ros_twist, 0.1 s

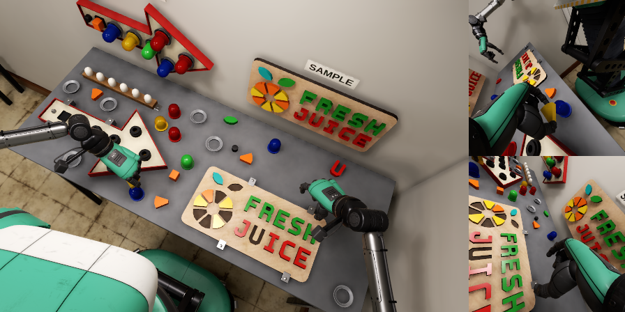R 478 -291 143, 0 0 -100, 64 77 0, 44, tips 15 6 125, 15 87 126, 7 43 74, -10 40 66, -21 39 60. L 324 212 80, 0 -1 -100, 9 100 -1, 23, tips 15 -21 124, 16 -72 125, 6 -45 63, -10 -42 56, -22 -42 51. Base. Camera 158 -150 960, 39 12 -91, 43 -90 7

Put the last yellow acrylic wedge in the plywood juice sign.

right_twist: {linear: {x: 0.000, y: 0.000, z: 0.000}, angular: {x: 0.00, y: 0.00, z: 0.00}}
right_gripper: {position: 0.044}
right_thumb: {thumb_x: 0.000, thumb_y: 0.000, thumb_z: 0.000}
right_index: {index_x: 0.000, index_y: 0.000, index_z: 0.000}
right_middle: {middle_x: 0.000, middle_y: 0.000, middle_z: 0.000}
right_ring: {ring_x: 0.000, ring_y: 0.000, ring_z: 0.000}
right_little: {little_x: 0.000, little_y: 0.000, little_z: 0.000}
left_twist: {linear: {x: 0.007, y: -0.251, z: 0.003}, angular: {x: 0.02, y: -0.02, z: -1.49}}
left_gripper: {position: 0.007}
left_thumb: {thumb_x: 0.000, thumb_y: 0.000, thumb_z: 0.000}
left_index: {index_x: 0.000, index_y: 0.000, index_z: 0.000}
left_middle: {middle_x: 0.000, middle_y: 0.000, middle_z: 0.000}
left_ring: {ring_x: 0.000, ring_y: 0.000, ring_z: 0.000}
left_little: {little_x: 0.000, little_y: 0.000, little_z: 0.000}
cmd_vel: {linear: {x: 0.000, y: 0.000}, angular: {z: 0.00}}
